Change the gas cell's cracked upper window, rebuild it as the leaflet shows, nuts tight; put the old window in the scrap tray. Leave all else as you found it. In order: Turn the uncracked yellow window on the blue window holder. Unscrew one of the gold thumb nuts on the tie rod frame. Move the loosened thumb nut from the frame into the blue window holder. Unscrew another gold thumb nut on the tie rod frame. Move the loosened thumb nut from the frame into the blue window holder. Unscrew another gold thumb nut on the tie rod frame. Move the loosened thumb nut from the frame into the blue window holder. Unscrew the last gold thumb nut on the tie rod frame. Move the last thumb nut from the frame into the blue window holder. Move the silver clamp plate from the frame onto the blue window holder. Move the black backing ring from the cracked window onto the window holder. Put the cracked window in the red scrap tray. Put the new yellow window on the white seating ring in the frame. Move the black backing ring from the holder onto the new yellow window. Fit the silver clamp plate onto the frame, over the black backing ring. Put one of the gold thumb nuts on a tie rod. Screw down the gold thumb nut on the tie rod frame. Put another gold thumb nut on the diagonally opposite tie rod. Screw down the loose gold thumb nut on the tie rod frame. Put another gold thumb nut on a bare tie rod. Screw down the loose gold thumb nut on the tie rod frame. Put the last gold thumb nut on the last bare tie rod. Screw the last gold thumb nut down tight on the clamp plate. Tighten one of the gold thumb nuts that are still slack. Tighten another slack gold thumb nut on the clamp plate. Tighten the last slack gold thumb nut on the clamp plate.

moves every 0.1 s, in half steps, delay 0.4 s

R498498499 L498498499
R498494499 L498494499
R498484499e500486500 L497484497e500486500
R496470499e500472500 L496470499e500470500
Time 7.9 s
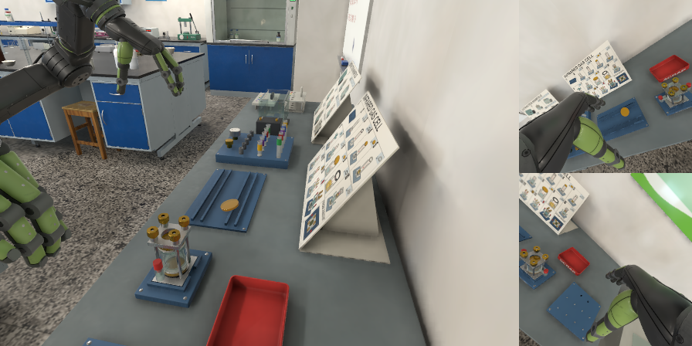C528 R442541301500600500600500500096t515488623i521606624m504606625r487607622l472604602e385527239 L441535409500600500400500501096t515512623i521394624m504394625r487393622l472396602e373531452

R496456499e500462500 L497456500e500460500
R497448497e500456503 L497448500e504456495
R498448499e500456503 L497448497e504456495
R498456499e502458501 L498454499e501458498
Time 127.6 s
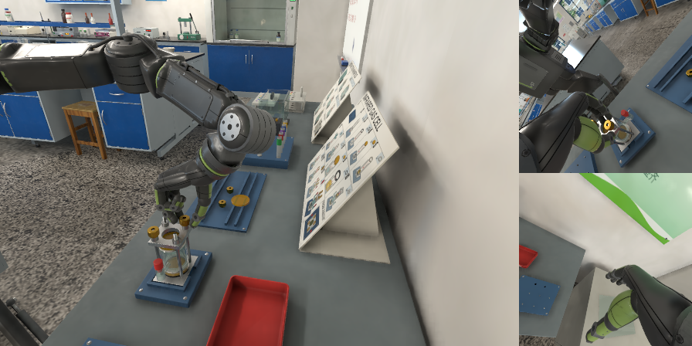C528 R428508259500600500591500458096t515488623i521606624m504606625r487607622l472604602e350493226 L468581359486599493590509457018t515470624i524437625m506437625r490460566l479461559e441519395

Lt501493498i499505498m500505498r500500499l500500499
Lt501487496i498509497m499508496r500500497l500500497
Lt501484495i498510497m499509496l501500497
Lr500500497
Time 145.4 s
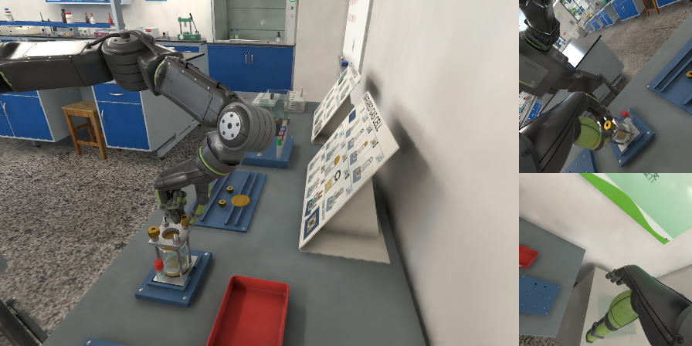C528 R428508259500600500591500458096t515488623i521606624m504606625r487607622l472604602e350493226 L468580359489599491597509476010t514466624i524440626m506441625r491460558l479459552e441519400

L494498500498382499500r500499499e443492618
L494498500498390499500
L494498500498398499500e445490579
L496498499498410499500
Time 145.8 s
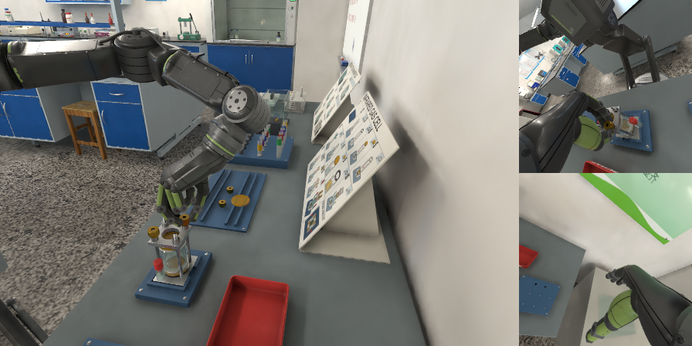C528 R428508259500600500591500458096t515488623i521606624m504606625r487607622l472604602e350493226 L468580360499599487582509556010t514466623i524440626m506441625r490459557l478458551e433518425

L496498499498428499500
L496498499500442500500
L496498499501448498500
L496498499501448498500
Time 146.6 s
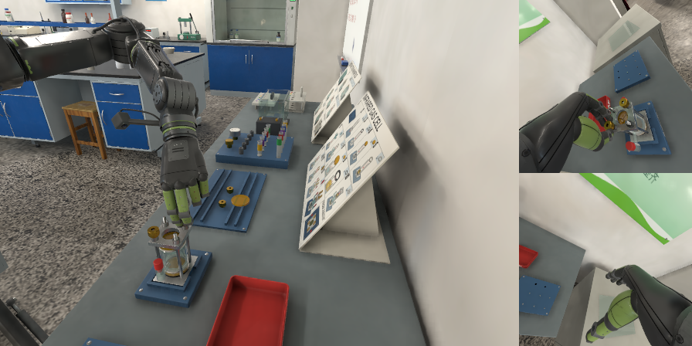C528 R428508259500600500591500458096t515488623i521606624m504606625r487607622l472604602e350493226 L467580360512599495473508596010t514466624i524440626m506441625r490458556l478458551e417514446

L497498497500440500500
L498498496500428500500
L500498497501418498500
L500498497501404498500t504485495r500499499
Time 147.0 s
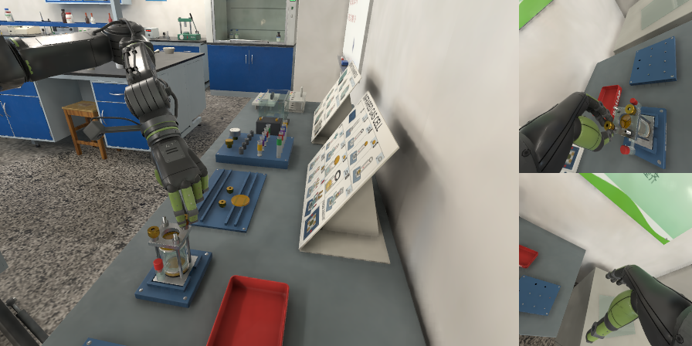C528 R428508259500600500591500458096t515488623i521606624m504606625r487607622l472604602e350493226 L467580360513599500442508581010t514466624i524441626m506441625r490458556l478458551e417517447

L501498496500392500500
L501498496502384501500e564492381
L501498496503382500500
L500498497504382501500e539484375
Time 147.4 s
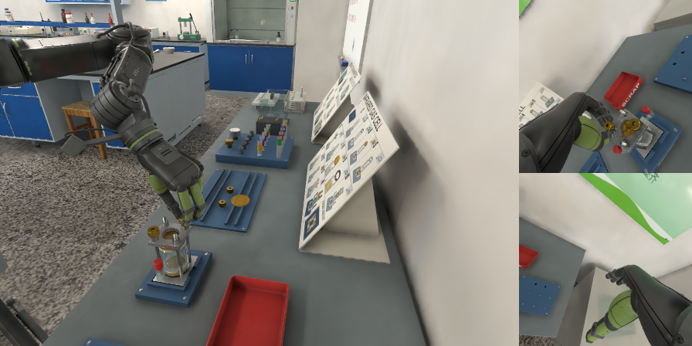C528 R428508259500600500591500458096t515488623i521606624m504606625r487607622l472604602e350493226 L467580360511599507406508533010t514466624i524441625m506442625r490458556l478458551e427518436

L498500499503382503500e523452382
L500498500503382503500e510444387
L502498501502382501500e503462405
L502498501502396501500
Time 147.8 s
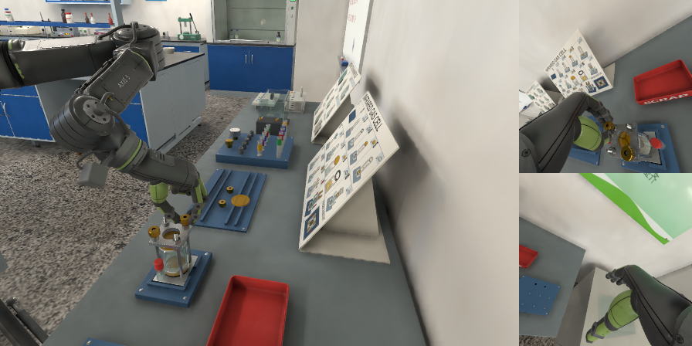C528 R428508259500600500591500458096t515488623i521606624m504606625r487607622l472604602e351493226 L468580359502599513414508450010t514466624i524441625m506441625r490457556l478458551e438516411

L502498501502418501500t505486496m500505498e501502453
L499498502499448502500t502493498i499505498m500503499e499492467
L499498502499476502500t500501500i500499500m500499500
L497498500499492502500t500502500i500498500m500498500
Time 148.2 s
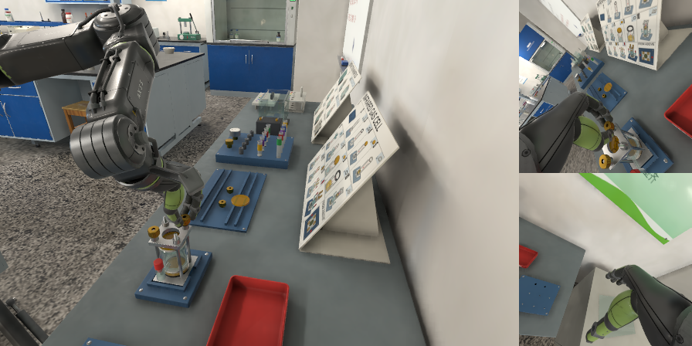C528 R428508259500600500591500458096t515488623i521606624m504606625r487607622l472604602e350493226 L468580359491599510482509402010t514466624i524441625m506441625r490457556l478458551e440509393

L497498500500498500500t500504500i500496500m500496500
L500498500t501506500i500493500m500494500r500502502l500501502
Lt501504500i500493500m500493500r500501504l501502503
Li500496500m500496500r500503505l501502506
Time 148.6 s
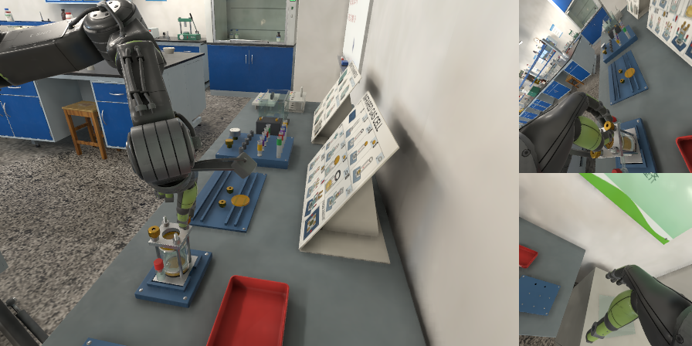C528 R428508259500600500591500458096t515488623i521606624m504606625r487607622l472604602e350493226 L468580359487599507515509401013t513468624i524440626m506440625r490457556l478458551e440508389

Li500499500r500501506
Lt501500501i500501500l500500503
Lr500499503l500500502
L497496500500514500500r500500502l500500502
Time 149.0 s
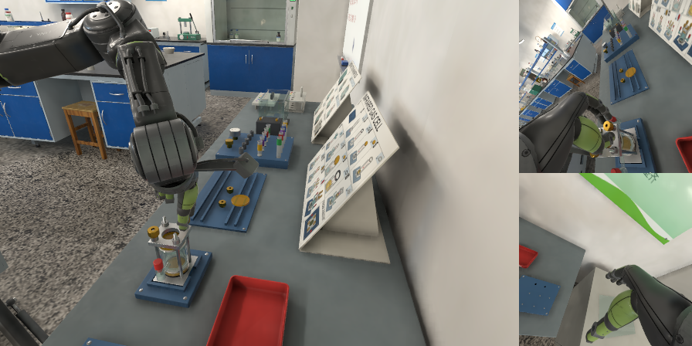C528 R428508259500600500591500458096t515488623i521606624m504606625r487607622l472604602e350493226 L468580359487599507515509402024t514473624i524433626m506434625r490459558l478459553e440508389

L497494500500538500500r500500502
L496492499500566500500
L494490500498592499500e491466532
L493492502498606499500e488464548
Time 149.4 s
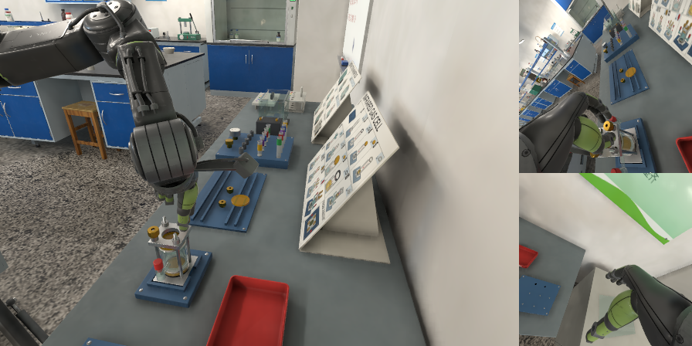C528 R428508259500600500591500458096t515488623i521606624m504606625r487607622l472604602e350493226 L468580359487599507514509401025t515473625i524433625m506433625r490459564l479460558e440507389

L493494502500610500500e486470559
L494498500500610500500e488496582
L496498502499610502500e485528609
L496498502497610500500e476552625
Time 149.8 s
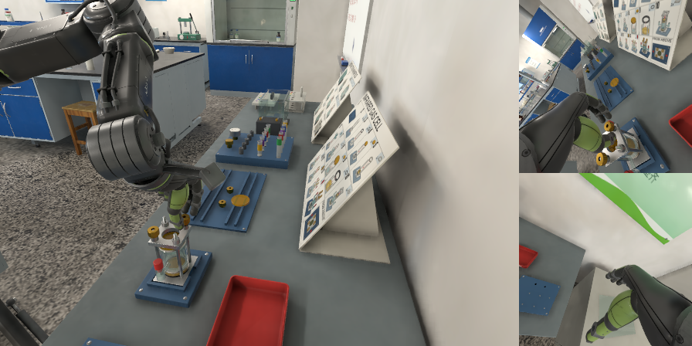C528 R428508259500600500591500458096t515488623i521606624m504606625r487607622l472604602e350493226 L468579359493599512459508409025t515473625i524433625m506433625r490460566l479460559e438501397

L496498505498608499500
L496498507498606499500e447552626
L498498506498604499500e439550614
L498498506498594499500
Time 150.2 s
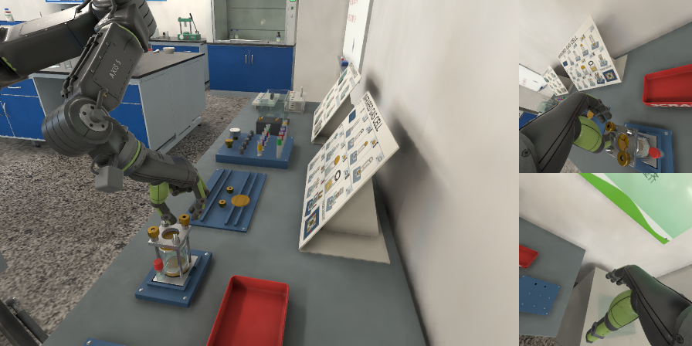C528 R428508259500600500591500458096t515488623i521606624m504606625r487607622l472604602e350493226 L467579359503599513405507470025t515473625i524433625m506433625r490460566l479460559e434504419

L500496503497578500500
L500498503499566502500
L500500503499562502500
L503498503497560500500
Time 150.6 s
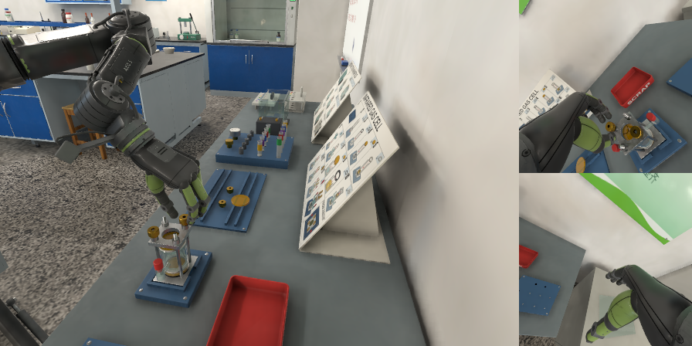C528 R428508259500600500591500458096t515488623i521606624m504606625r487607622l472604602e350493226 L467579360512599507412508547025t515473625i524433625m506433625r490460566l479460559e421513442

L503496503498556499500e496512507
L500496503500554500500e505520497
L499500502500556500500e512528492
L498498499500564500500
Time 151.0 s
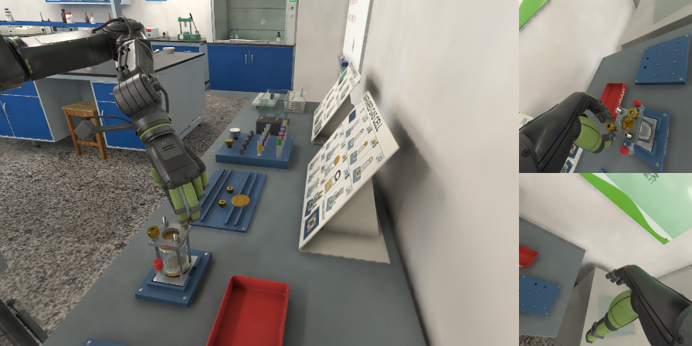C528 R428508259500600500591500458096t515488623i521606624m504606625r487607622l472604602e350493226 L467579360513599499447508584025t515473625i524433625m506433625r490460566l479460559e417515447

L499498502500572500500e529526472
L498498499498580499500
L498498499497592500500
L501496498500604500500e563508415
